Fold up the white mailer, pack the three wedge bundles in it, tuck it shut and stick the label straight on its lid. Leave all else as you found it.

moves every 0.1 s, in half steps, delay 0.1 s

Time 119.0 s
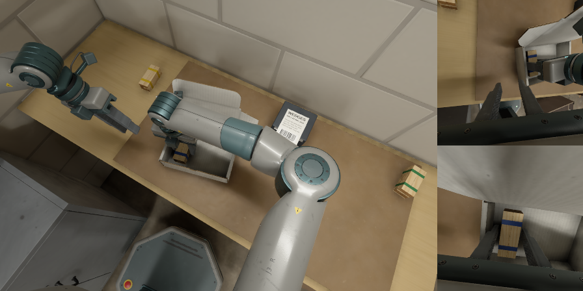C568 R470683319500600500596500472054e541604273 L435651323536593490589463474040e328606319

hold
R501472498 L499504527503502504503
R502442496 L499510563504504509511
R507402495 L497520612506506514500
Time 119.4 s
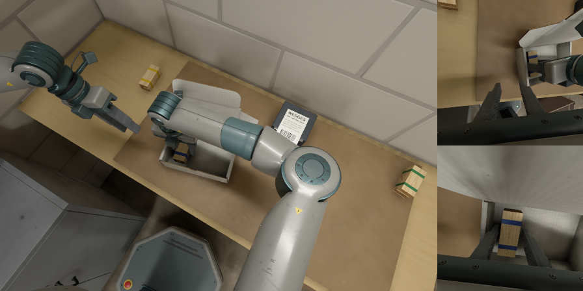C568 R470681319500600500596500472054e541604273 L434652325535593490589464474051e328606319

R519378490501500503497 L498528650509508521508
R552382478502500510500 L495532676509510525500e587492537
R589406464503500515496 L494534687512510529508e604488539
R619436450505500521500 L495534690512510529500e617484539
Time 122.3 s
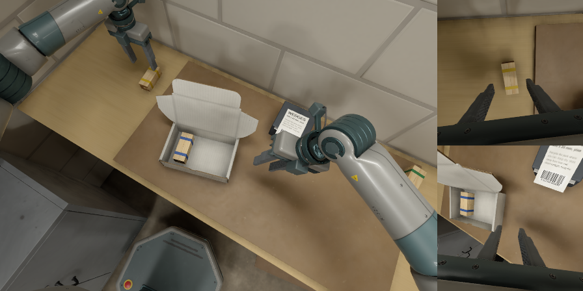C568 R531651295464593510589537474040e592599212 L432665397500600500591500459076e375601332

L498582495500498500500
L498602495
L499598497
L497580496
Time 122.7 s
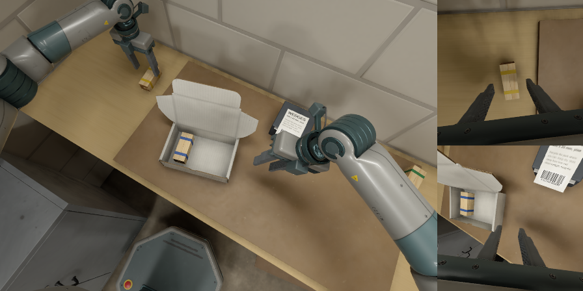C568 R531651295464593510589537474040e592599212 L432678396500600500591500459076e376608332

L497548496
hold
hold
hold
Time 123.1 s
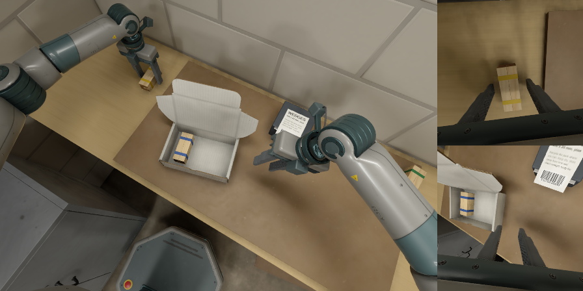C568 R531651295464593510589537474040e592599212 L432686396500600500591500460076e376611331

hold
L498500499500500500460
L498498499500500500460
L499498497500500500470
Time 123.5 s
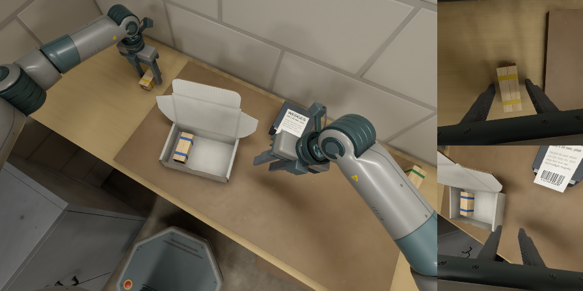C568 R531651295464593510589537474040e592599212 L432686396500600500591500460056e376611331

hold
hold
hold
hold
hold
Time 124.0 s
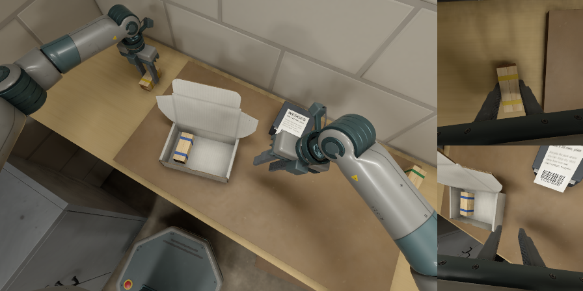C568 R531651295464593510589537474040e592599212 L432687396500600500591500460040e376611331

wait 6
L497466496
L498432495
L499384484
L501356464
L503370425500498500500
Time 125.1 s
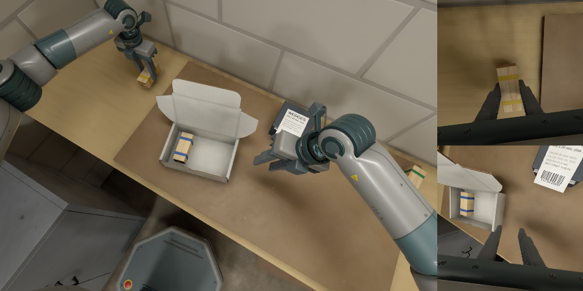C568 R531651295464593510589537474040e592599212 L432676395500600500592500460040e373604332

L506404386500494500500
L508442348497492501500
L509466324497492501500
L512478310496492500500
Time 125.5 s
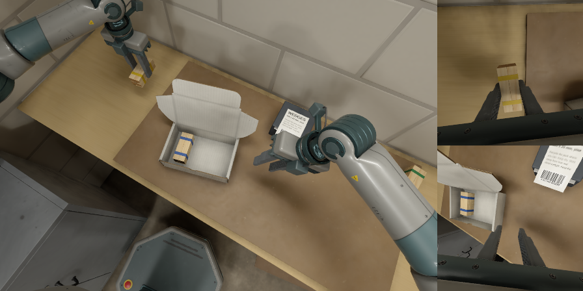C568 R531651295464593510589537474040e592599212 L433661381500600502592501462040e363600331

L513484303496492500500
L517486301496492498500
L525488303496492500500
L552492317497492501500
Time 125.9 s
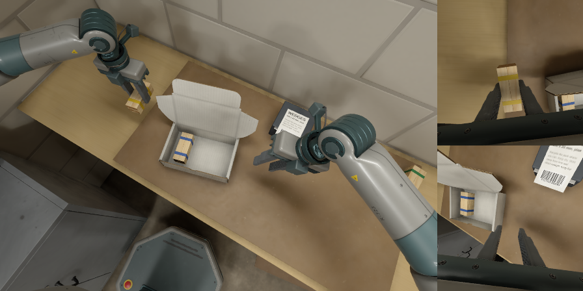C568 R531651295464593510589537474040e592599212 L436657348500600502594500466040e353600329

L586498337497492501500
L627504370
L658510402
L678512429498496499500
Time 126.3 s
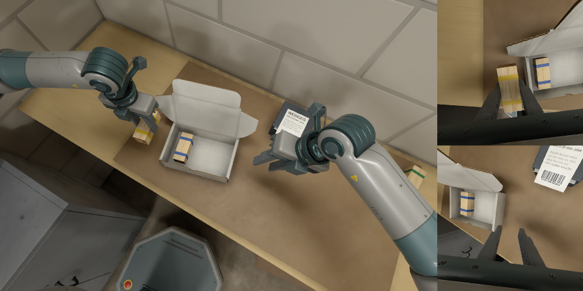C568 R531651295464593510589537474040e592599212 L451657324500600501595501470040e371601332

L684514443
L680514450
L671512455499498497500
L645510461
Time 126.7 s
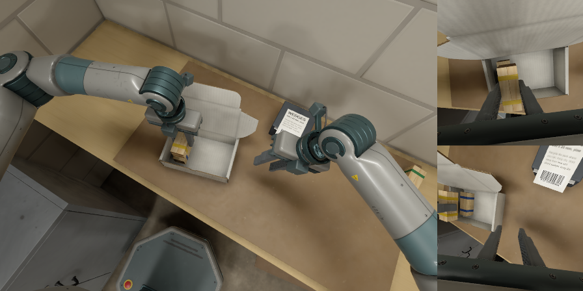C568 R531652295464593510589537474040e592599212 L480660315499600500596501472040e401602330

L615508470
L574506480
L537502490
hold
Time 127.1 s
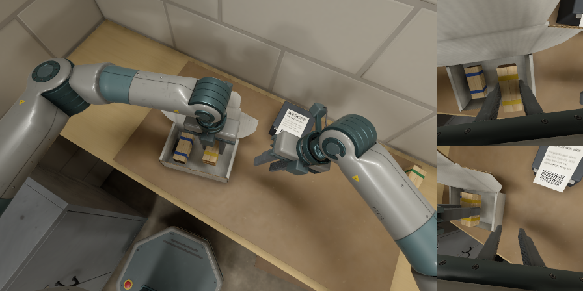C568 R531652295464593510589537474040e592599212 L498661311499600499596500472040e415602326

L501498498501498498500
hold
hold
hold
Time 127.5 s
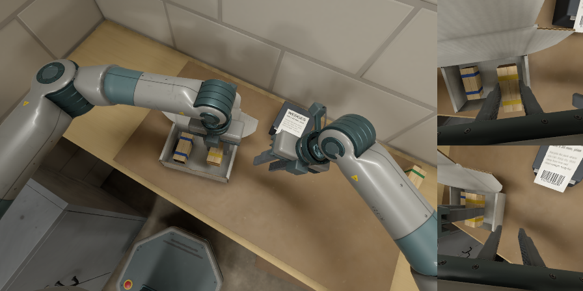C568 R531651295464593510589537474040e592599212 L499661310500600500596500473040e416603325

L497512501
L497530501
L497554501
L497572501
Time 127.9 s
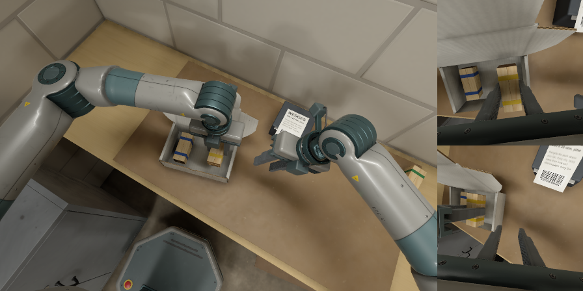C568 R531651295464593511589537474040e592599212 L499664310500600500596500473040e416605325

L497580501
L496580498
L496566498
L496550498
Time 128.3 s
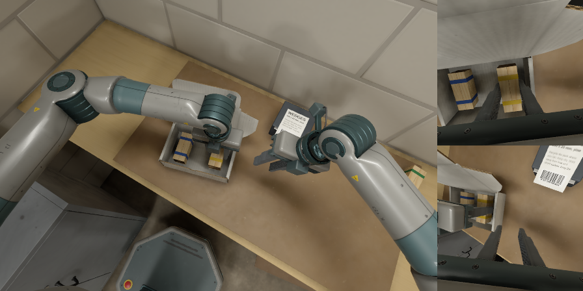C568 R531651295464593510589537474040e592599212 L499675311500600500596500473040e415611325

L496530498
L496514498500500500514
hold
L498500499
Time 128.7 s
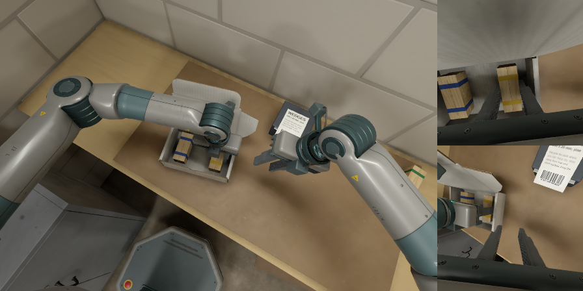C568 R531651295464593511589537474040e592599212 L499682311500600500596500473054e415615324

hold
hold
hold
R525500495502504496503 L498472499
R560504493505508491508 L496444500
